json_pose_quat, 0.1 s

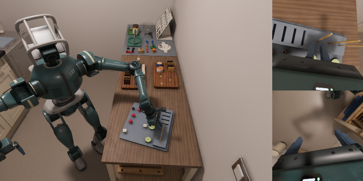R 333 -417 233, 0 0 -100, 0 100 0, 110. L 634 323 66, 44 24 -87, 47 -88 0, 18. Base. Camera 976 -233 1011, -51 50 -70, 70 72 0
{"right": {"position": [0.333, -0.417, 0.233], "rotation": [0.000, 0.000, 1.000, 0.000], "gripper": 0.110}, "left": {"position": [0.634, 0.323, 0.066], "rotation": [0.063, -0.937, -0.235, -0.251], "gripper": 0.018}, "base": [0.000, 0.000, 0.000]}

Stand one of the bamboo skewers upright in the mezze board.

{"left": {"position": [0.647, 0.331, 0.058], "rotation": [0.062, -0.937, -0.233, -0.251], "gripper": 0.015}}
